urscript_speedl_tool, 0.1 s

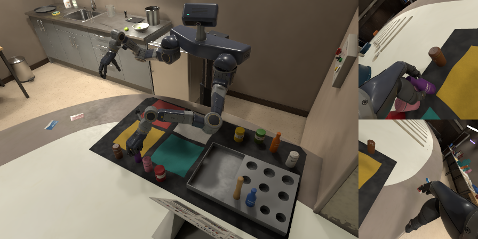R -467 730 1272, 0 100 0, -69 0 -72, 96, tips 15 -12 123, 21 106 124, 4 106 125, -13 107 122, -28 104 102. L -265 905 763, 0 100 0, 80 0 59, 30, tips 15 -22 124, 24 -68 125, 6 -67 125, -10 -40 60, -21 -40 54. Base. Camera 989, -3 67 74, 100 4 0

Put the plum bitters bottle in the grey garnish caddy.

speedl(in_tool([0.000, 0.000, 0.000, 0.00, 0.00, 0.00]), a=5) # right
rq_move(0) # right
set_thumb([0.000, 0.000, 0.000]) # right
set_index([0.000, 0.000, 0.000]) # right
set_middle([0.000, 0.000, 0.000]) # right
set_ring([0.000, 0.000, 0.000]) # right
set_little([0.000, 0.000, 0.000]) # right
speedl(in_tool([0.000, 0.002, -0.025, 0.00, 0.00, 0.00]), a=5) # left
rq_move(214) # left
set_thumb([0.000, 0.000, 0.000]) # left
set_index([0.000, 0.000, 0.000]) # left
set_middle([0.000, 0.000, 0.000]) # left
set_ring([0.000, -0.009, -0.015]) # left
set_little([-0.004, -0.011, -0.012]) # left
set_base([0.000, 0.000, 0.00])
